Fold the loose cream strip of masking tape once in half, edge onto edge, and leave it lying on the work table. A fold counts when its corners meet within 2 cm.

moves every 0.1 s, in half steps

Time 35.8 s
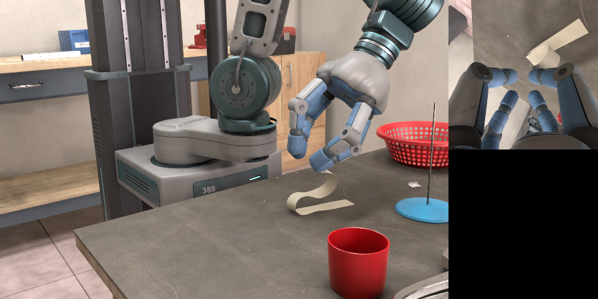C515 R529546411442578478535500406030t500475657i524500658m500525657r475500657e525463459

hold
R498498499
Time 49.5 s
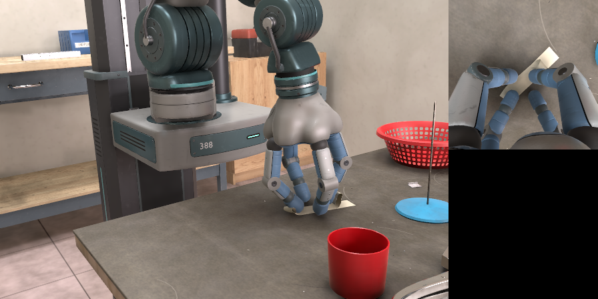C515 R530564412513599504530500405030t500475657i524500658m500525657r477500657e491440438

hold
hold
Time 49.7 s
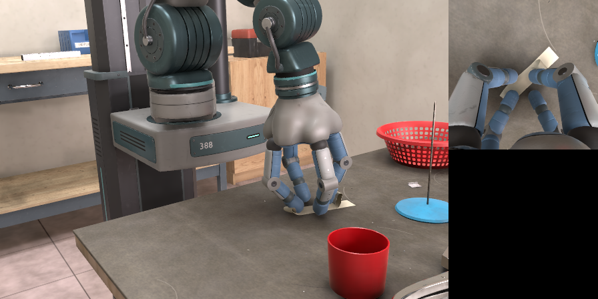C515 R530564412513599504530500405030t500475657i524500658m500525657r477500656e491440438

R512504503499500502500t500488501i512500500m500512500r484500502
R519504506499500504500t500482500i518500500m500518500r475500501
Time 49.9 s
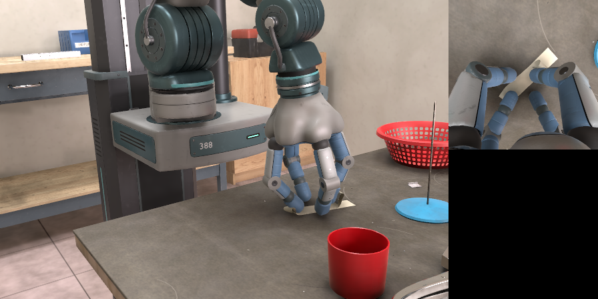C515 R531564413512599503530500405041t500470658i529500658m500529658r472500657e491440439

R523504507498502506500m500516500r473500501
R517504505498502508500r476500501e518504495
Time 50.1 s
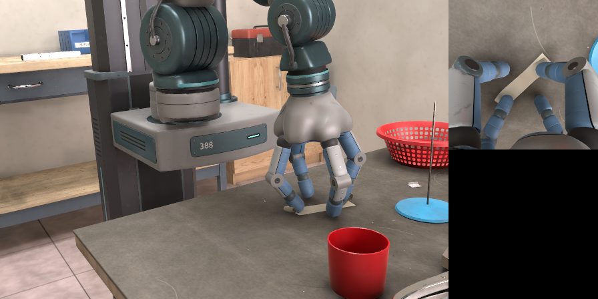C515 R534564414510599503529500404062t500459657i539500658m500540658r462500656e494441439

R510504503498502508500r479500501e512504493
R504506501498502506500r482500501e512504495
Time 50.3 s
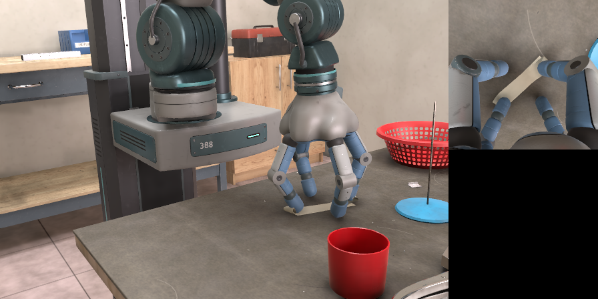C515 R535564414507600502529500404066t500458657i542500658m500542658r456500656e495441438

R502506501500502508500e516506496
R498506499499500512500r487500502
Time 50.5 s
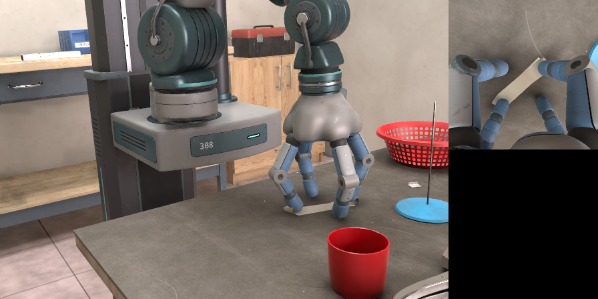C515 R535564414504600502529500404066t500458657i542500658m500542658r454500656e497441438

R498506499497500510500r489500502
R496506499498500508500r491500503e507504496
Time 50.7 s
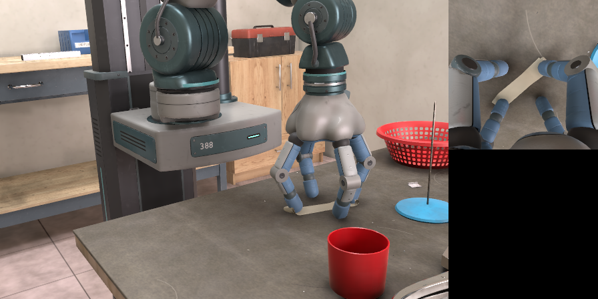C515 R535564414501600500529500404066t500458657i542500658m500542657r453500656e498442438

hold
Rt500503500i494500499m500495499r499500501
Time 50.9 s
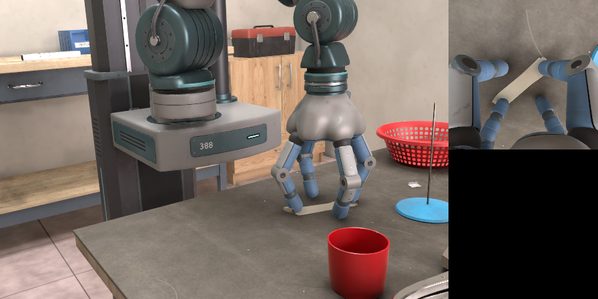C515 R535564414501600500529500404066t500458657i543500658m500542657r453500657e498442438

Rt500507498i488500497m500489497r508500498
Rt500510498i482500495m500484496r514500497
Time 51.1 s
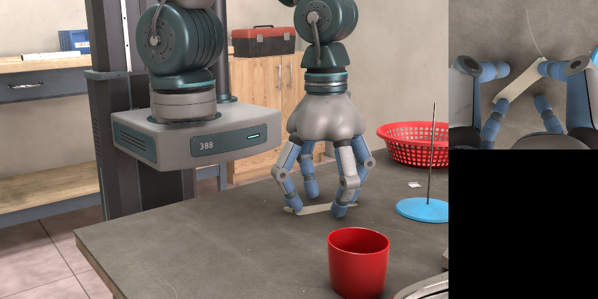C515 R535565414500600500529500404055t500462656i539500657m500536656r455500657e498442438

Rt500497501i501500500m500504501r505500501
Ri504500501
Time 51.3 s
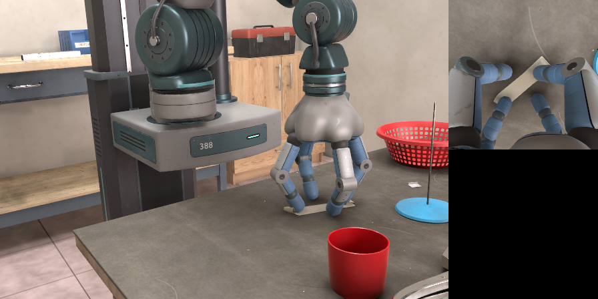C515 R534565414500600500529500404052t500463656i535500656m500534656r460500656e498442438

hold
Rt500495501m500506501r498500502
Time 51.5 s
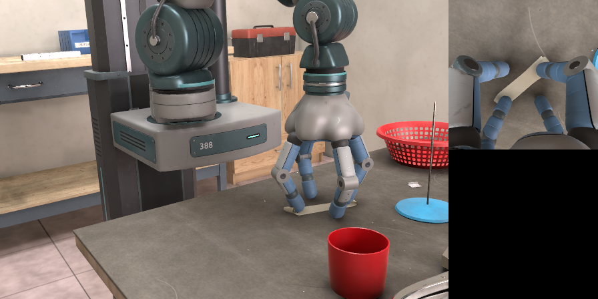C515 R534564414500600500529500404062t500459657i539500657m500540657r460500657e498442438

Ri506500501r497500501
R500504500501500498500t500497500m500504501
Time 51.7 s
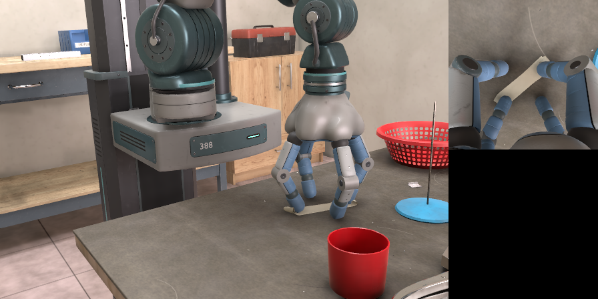C515 R534564414500600500529500404065t500458658i540500657m500541657r460500657e498442438

R500502500503500490500i505500501r496500501
R498498499505500483500t500499500i505500501e463500491
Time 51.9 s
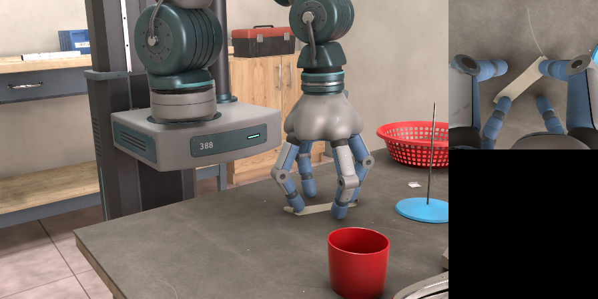C515 R535564414504600501529500404069t500456658i543500658m500543658r459500657e497442438

R496496499507500477500t500501500i501500500m500501500
R496496499507500475500i499500500m500499500r497500501
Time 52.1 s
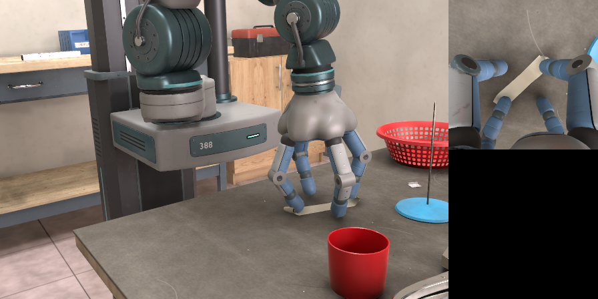C515 R534563414512599503529500404069t500457658i544500658m500544658r459500657e492442437

R498498499505500483500e467502492
Rt500501500r497500501
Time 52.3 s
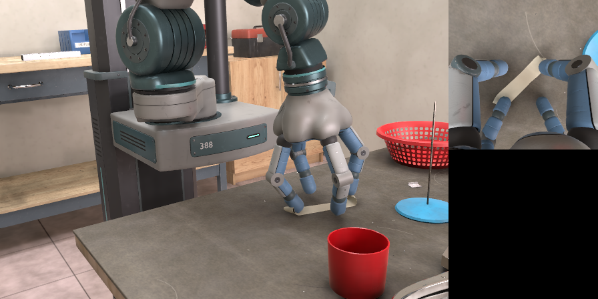C515 R534563414516599505529500404067t500457657i543500658m500543658r458500657e488442437

Ri498500499
Rr497500501
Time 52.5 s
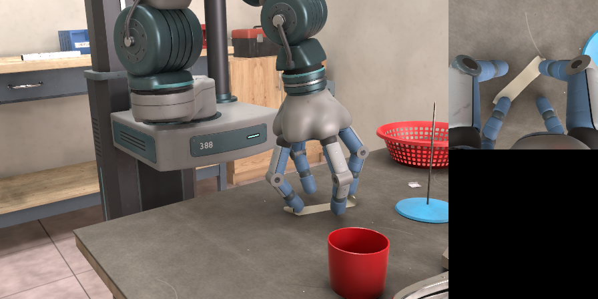C515 R534563414516599505529500404066t500458657i542500657m500543658r458500657e487442437

R502504501t500494500i505500499m500506499r490500501
R508504502t500482500i520500500m500517500r476500501
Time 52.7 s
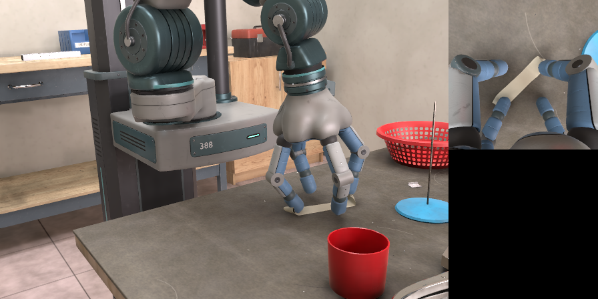C515 R535563414517599505529500404072t500455658i544500657m500545658r456500657e488442437

R515502504501500496500t500481500i526500500m500519500r470500500
R515500504i523500499r469500499e499506496
